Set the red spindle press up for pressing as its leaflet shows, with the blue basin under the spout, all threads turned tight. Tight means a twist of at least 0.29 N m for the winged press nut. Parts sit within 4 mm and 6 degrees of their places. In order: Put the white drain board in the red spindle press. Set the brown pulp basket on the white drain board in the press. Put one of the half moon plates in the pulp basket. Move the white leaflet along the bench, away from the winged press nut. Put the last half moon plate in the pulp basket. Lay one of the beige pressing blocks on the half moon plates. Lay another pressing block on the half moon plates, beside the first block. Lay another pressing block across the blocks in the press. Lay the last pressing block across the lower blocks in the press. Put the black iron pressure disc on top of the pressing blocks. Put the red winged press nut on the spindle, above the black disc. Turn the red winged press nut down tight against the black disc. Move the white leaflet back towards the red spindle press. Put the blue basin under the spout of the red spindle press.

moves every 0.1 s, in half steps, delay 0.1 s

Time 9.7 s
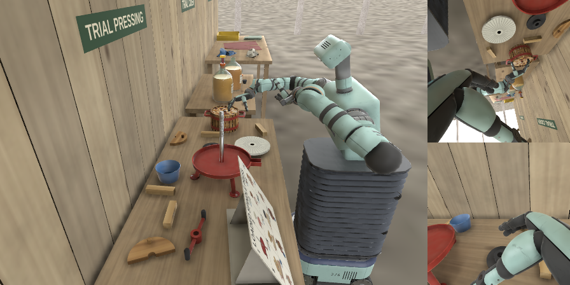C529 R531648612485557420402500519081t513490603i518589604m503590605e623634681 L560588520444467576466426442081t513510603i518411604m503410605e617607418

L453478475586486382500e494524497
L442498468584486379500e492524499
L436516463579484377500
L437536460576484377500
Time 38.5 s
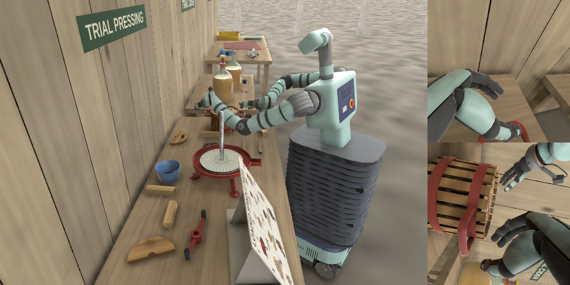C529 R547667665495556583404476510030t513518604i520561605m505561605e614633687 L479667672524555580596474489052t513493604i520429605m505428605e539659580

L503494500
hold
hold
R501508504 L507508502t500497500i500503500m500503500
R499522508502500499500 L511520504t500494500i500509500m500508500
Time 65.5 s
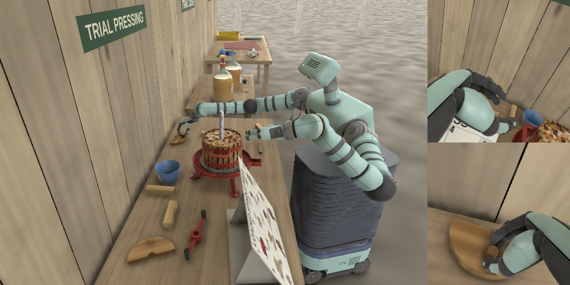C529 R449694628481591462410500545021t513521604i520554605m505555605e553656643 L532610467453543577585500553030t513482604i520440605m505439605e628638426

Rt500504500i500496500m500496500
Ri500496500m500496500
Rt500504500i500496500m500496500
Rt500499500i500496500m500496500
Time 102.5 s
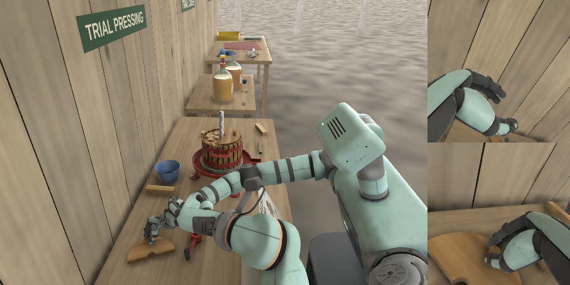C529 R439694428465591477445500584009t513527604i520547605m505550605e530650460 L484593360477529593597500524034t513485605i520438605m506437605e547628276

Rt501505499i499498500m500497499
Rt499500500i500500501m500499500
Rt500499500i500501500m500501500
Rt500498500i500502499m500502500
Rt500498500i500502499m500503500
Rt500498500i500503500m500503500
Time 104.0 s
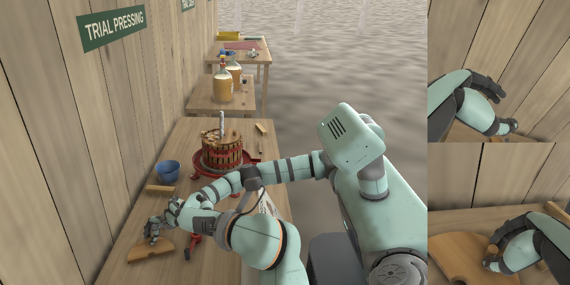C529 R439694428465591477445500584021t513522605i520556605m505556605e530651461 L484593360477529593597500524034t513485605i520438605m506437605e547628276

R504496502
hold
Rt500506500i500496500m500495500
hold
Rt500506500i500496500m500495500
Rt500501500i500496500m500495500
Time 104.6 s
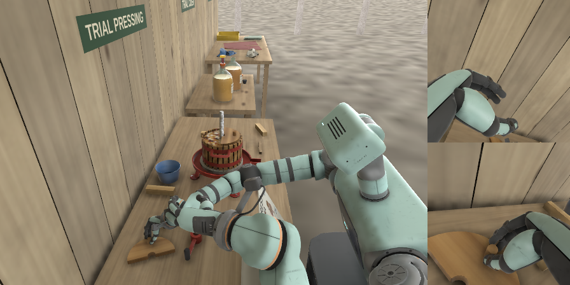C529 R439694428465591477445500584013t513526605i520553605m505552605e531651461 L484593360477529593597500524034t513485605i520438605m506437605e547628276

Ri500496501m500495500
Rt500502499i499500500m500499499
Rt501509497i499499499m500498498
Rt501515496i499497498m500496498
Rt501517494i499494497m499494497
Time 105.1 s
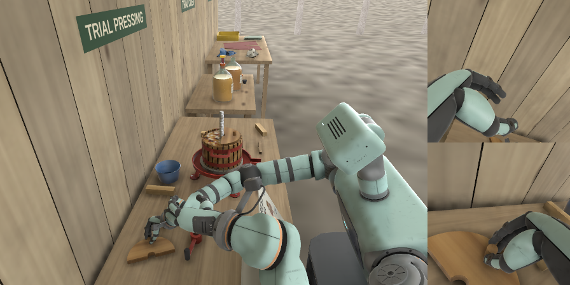C529 R439694428465591477445500584011t513527604i520551605m506550605e531651461 L484593360477529593597500524034t513485605i520438605m506437605e547628276

Rt501515495m499493497
Ri499493498
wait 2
R504490502
R504480504e496486500
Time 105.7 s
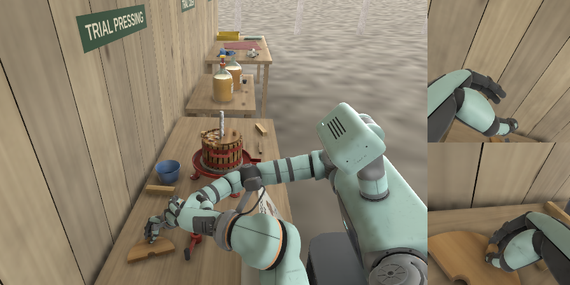C529 R439694428465591477445500584009t512529604i520551605m505550605e531651461 L484593360477529593597500524034t513485605i520438605m506437605e547628276

R505460508
R509444513498496500500
R515432533500490500500
R521426552500482500500
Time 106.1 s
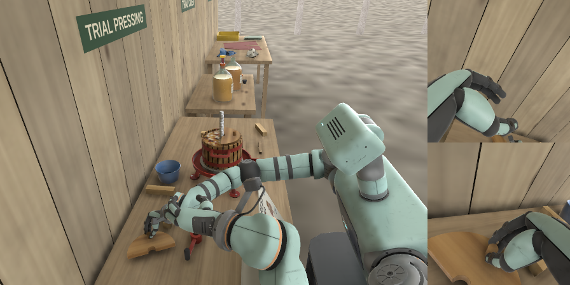C529 R440687429465590476444500583009t512529604i520551605m505550605e530647465 L484593360477529593597500524034t513485605i520438605m506437605e547628276

R525426570498478500500
R528430580500474500500
R531432583500472500500e535472587
R531432583500472500500e540468580
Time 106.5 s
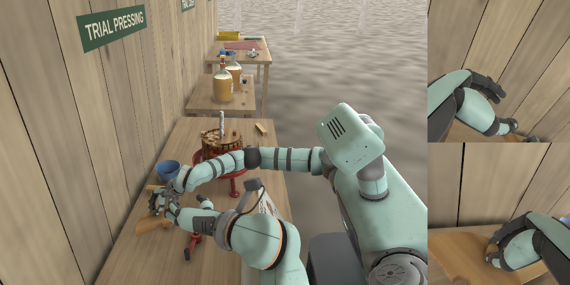C529 R445672443469590471432500573009t512529604i520551605m505550605e535642483 L484593360477529593597500524034t513485605i520438605m506437605e547628276

R531430583500474500500t503513496
R531430583500474498500
R531432583500472498500
R531432583498472500500
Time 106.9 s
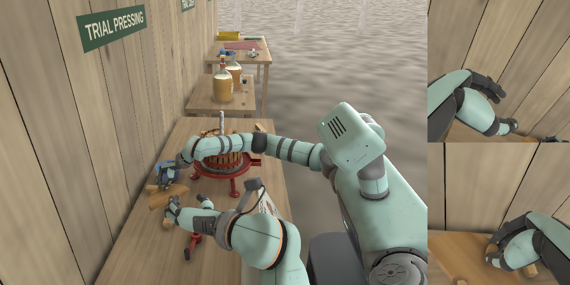C529 R451658461475591466419500558009t512529604i520551605m505550605e545635500 L485593360477529593597500524034t513485605i520438605m506437605e547628276

R531432583498474500500
R531432581500474500500
R529432581500474500500
R529432581500474500500
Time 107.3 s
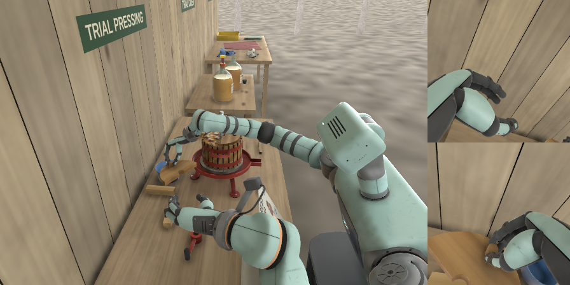C529 R458643479483590461408500540009t513529604i520551605m505550605e554630510 L485593360477529593597500524034t513485605i520438605m506437605e547628276

R533436581502472500500
R536442581502472500500
R543458582500474500500
R549474583500474500500
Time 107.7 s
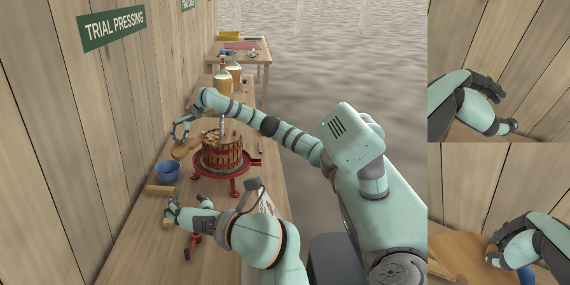C529 R465630497491590458402500520009t513529604i520551605m505550605e557625512 L484593360477529593597500524034t513485605i520438605m506437605e547628276

R555484587500474500500
R559492584500474500500
R561500582502474500500
R558502576502476498500
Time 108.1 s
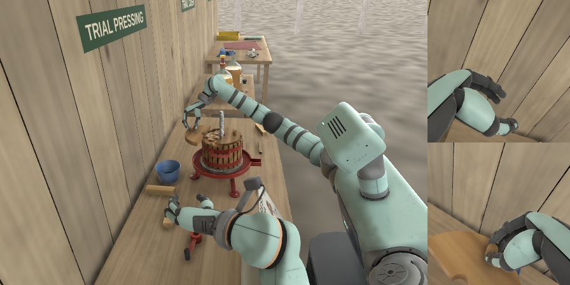C529 R476627516499590456400499500009t513529604i520551605m505550605e561622514 L485593360477529593597500524034t513485605i520438605m506437605e547628276

R552510557502482498500
R544516536502488498500
R530516517502494498500
R518512502
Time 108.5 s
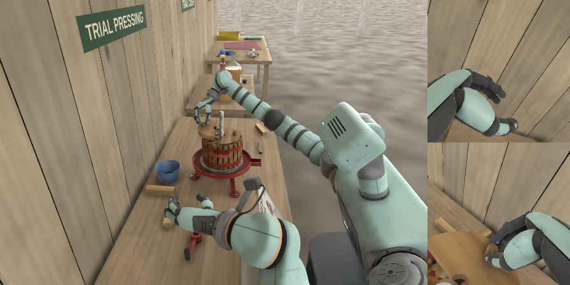C529 R487629530506590457401499486009t513529604i520551605m505550605e561619514 L484593360477529593597500524034t513485605i520438605m506437605e547628276

R512506497
hold
hold
hold
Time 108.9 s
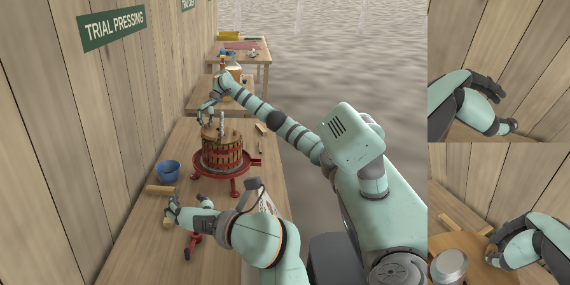C529 R489631530507590458401500485009t513529604i520551605m505550605e564622516 L485593360477529593597500524034t513485605i520438605m506437605e547628276

hold
hold
R503496494
hold
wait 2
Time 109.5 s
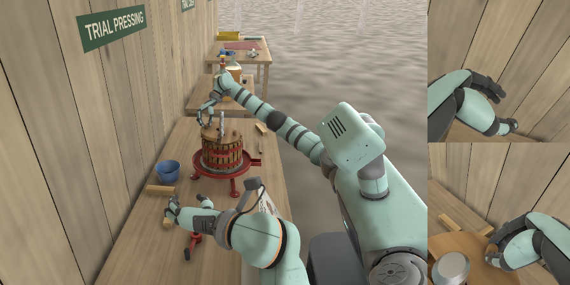C529 R489631530507590458401500485009t513529604i520551605m505550605e564622516 L485593360477529593597500524034t513485605i520438605m506437605e547628276

R508502497500498500500
R512506497500496500500
R516508496500496500500
R518510498500494500500
R514514499
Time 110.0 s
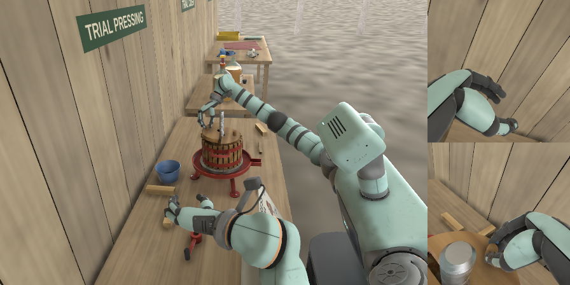C529 R491633530508590458402500483009t513529604i520551605m505550605e566623518 L484593360477529593597500524034t513485605i520438605m506437605e547628276

R508514497
R504512498
R504512498
R504512498498500500500
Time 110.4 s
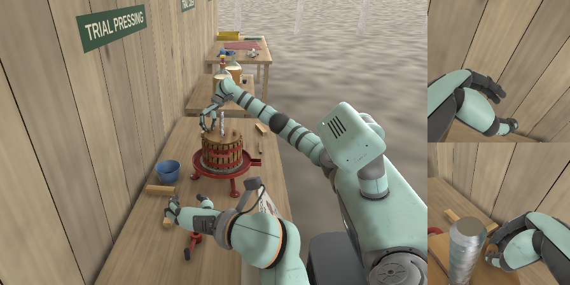C529 R492637530509590458402500481009t513529604i520551605m505550605e568626519 L485593360477529593597500524034t513485605i520438605m506437605e547628276

R504508500496500500500
hold
Rt501513496i498493497
hold
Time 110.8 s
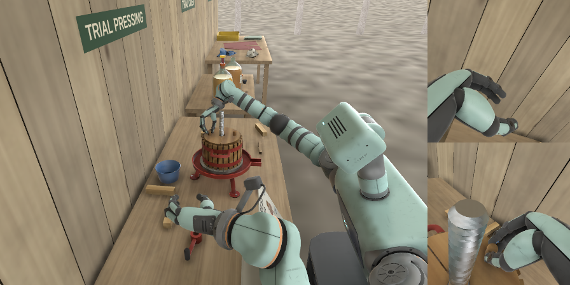C529 R492639530508590456402500481009t513529604i520551605m505550605e569627520 L485593360477529593597500524034t513485605i520438605m506437605e547628276

hold
R502498498t501507498i499496499m500496498
Rt501500500i501500500m500501500
R502496498t500499500i501501500
R504494498t500498500i500502500m500502500
R502490500t500498500i500502500m500503500
R502482504t500498500i500503500m500503500
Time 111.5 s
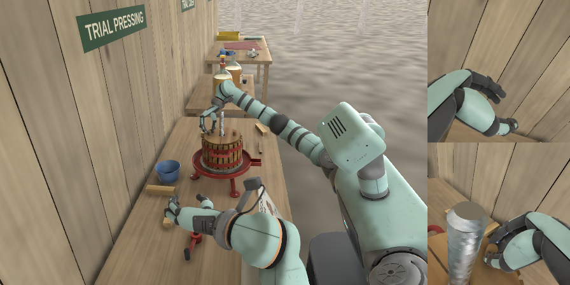C529 R492639530509590456402500481013t513526605i521553605m505551605e568627520 L484593360477529593597500524034t513485605i520438605m506437605e547628276

R501466506t500492500i500508500m500508500
R498450504502500500500t500487500i500513500m500513500
R487446493504502500500t500483500i499517500m500517500
R474452479506506499500t500481500i499518500m500518500
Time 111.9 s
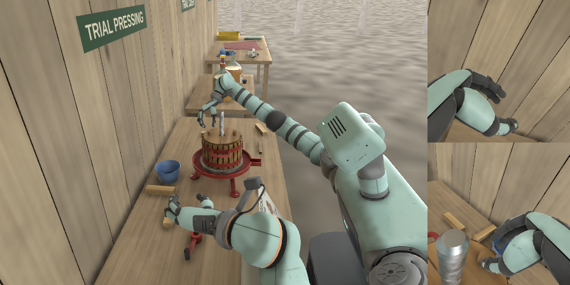C529 R491631532509590457402500481032t513518605i521563605m505561605e564621516 L485593360477529593597500524034t513485605i520438605m506437605e547628276

R458468462510510501500t500485500m500514500
R443486450514514503500i500507500
R438500446514514503500
R443504450512514503500
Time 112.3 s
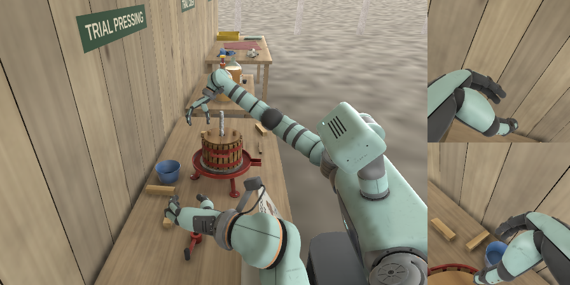C529 R480626523505593464401501489064t513501605i520578605m505577605e558617511 L485593360477529593597500524034t513485605i520438605m506437605e547628276

R458502460508510501500
R473500475506506501500
R489500487504504502500
hold
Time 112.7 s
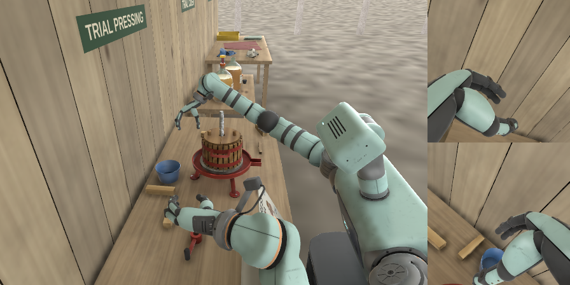C529 R471627516503595470400501496065t513500605i520578605m505578605e553618508 L484593360477529593597500524034t513485605i520438605m506437605e547628276

hold
hold
R504496498
B500504500
B500515500
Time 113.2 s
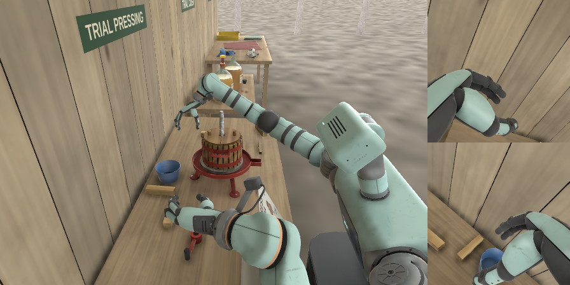C529 R470627516502595470400501496065t513500605i520578605m505578605e554618508 L485593360477529593597500524034t513485605i520438605m506437605e547628276

B501530499
B501543499
B501552499
B501553499
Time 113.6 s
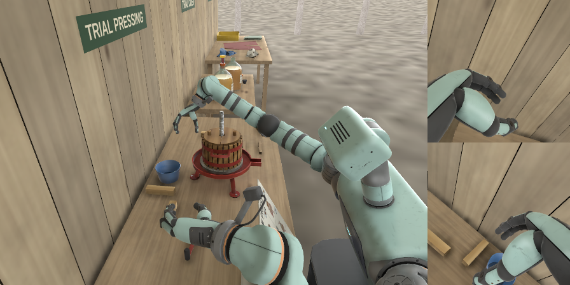C529 R469628506502595470400501496065t513500605i520578605m505578605e552618496 L483592350477529593597500524034t513485605i520438605m506437605e545628264

B501549499
B501539499
B501525500
hold
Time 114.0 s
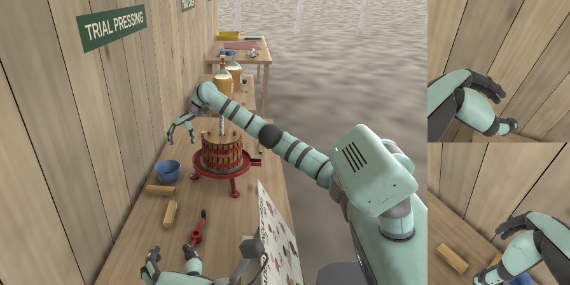C529 R467627483502596471400501497065t513500605i520578605m505578605e550618476 L480593327477528593597500524034t513485605i520438605m506437605e542628244

hold
hold
hold
hold
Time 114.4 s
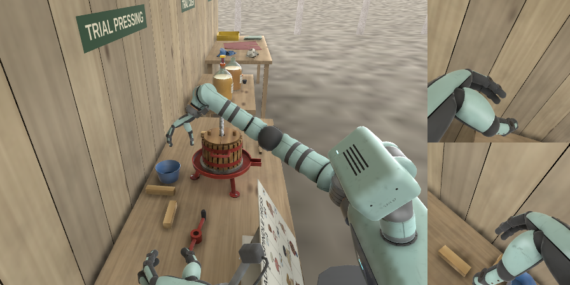C529 R467628483502595470400501496065t513500605i520578605m505578605e550618473 L480592327477529593597500524034t513485605i520438605m506437605e542628241

hold
hold
hold
hold
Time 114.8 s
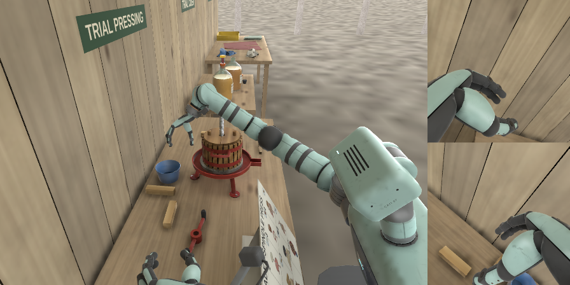C529 R466627481502595470400501496065t513500605i520578605m505578605e549618473 L480593325477529593597500524034t513485605i520438605m506437605e542628241

hold
R499510494
R495528490502502500500
R487552489504504502500
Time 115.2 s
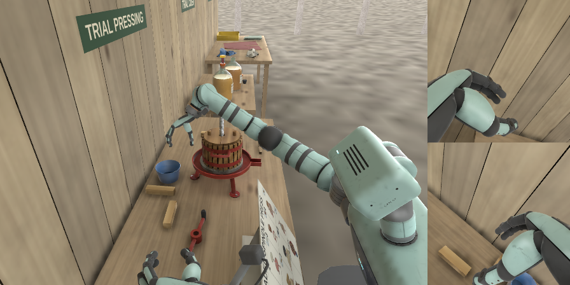C529 R466629481502595470400501496065t513500605i520578605m505578605e550619473 L480593326477529593597500524034t513485605i520438605m506437605e542628241

R480572486504506502500
R478584482504506502500
R476588480506506501500
R474590481506506501500
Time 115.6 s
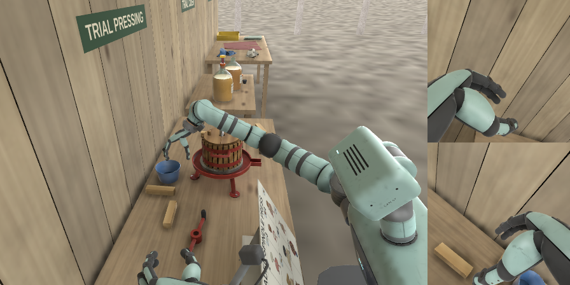C529 R462644479501596473400501500065t513500605i520578605m505578605e551629476 L480593326477529593597500524034t513485605i520438605m506437605e542628241

R474592481506506501500
R476592480504506502500
R480588482504506502500
R486580485
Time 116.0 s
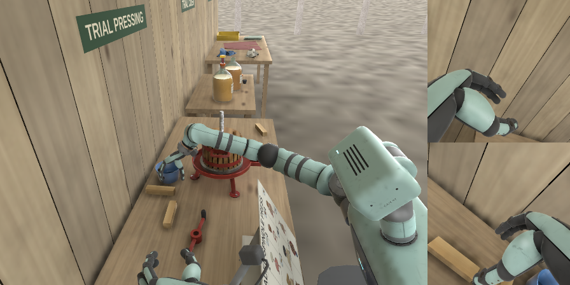C529 R455665475499597477400500505065t513500605i520578605m505578605e550639475 L480593326477529593597500524034t513485605i520438605m506437605e542628241

R493570487502502500500
R497552490502502500500
R501532494
R504512496
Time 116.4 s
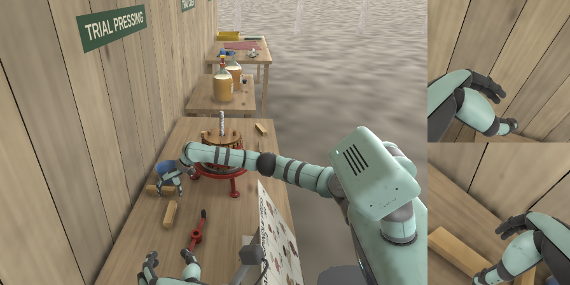C529 R453681472499598479400500507065t513500605i520578605m505578605e549647473 L480593326477529593597500524034t513485605i520438605m506437605e542628241

hold
R502496500
hold
hold
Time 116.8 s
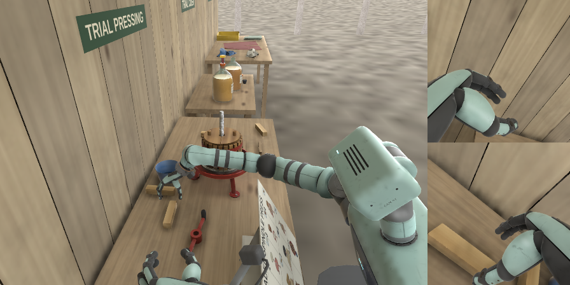C529 R453683472498598479400500507065t513500605i520578605m505578605e550648473 L480593326477529593597500524034t513485605i520438605m506437605e542628241

hold
R504496500
R504502498t500503500i500495500m500495500
R504514498
R504526496m500495500
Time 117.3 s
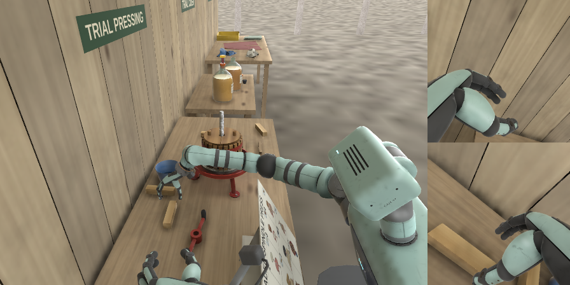C529 R453684472498598479400500507064t513500605i520577605m505577605e550648473 L480593326477529593597500524034t513485605i520438605m506437605e542628241

R501536494t500503500i500495500m500495500
R501540494i500495500m500495500
R501534494t500503500i500495500m500495500
R504526496t500503500i500495500m500495500
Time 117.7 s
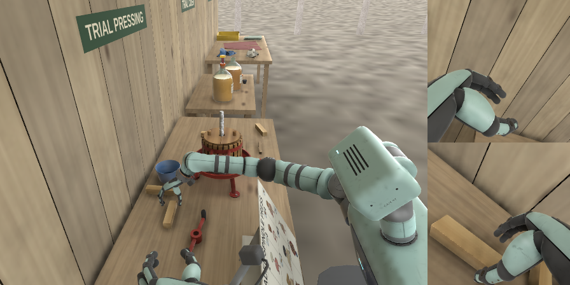C529 R452692471499598479400500507054t513504605i520571605m505571605e550652472 L480593326477529593597500524034t513485605i520438605m506437605e542628241

R504518496i500495500m500495500
R504508498t500503500i500495500m500495500
Rt500503500i500495500m500495500
R502496498i500495500m501495500
